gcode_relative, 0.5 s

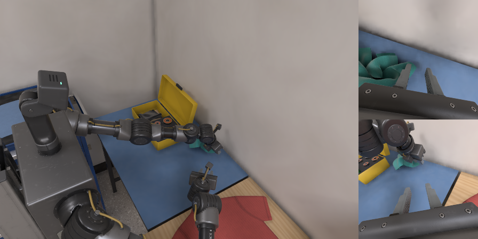R 603 -115 126, 65 58 -50, 69 -73 5, 35. L 792 39 32, 48 7 -87, 10 -99 -3, 34. Base. Camera 88 -672 1072, 41 64 -65, 85 -52 3

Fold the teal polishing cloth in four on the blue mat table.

T2 G91 G1 X2.4 Y8.6 Z-14.1 A1.0 B-1.4 C2.4 S34.2
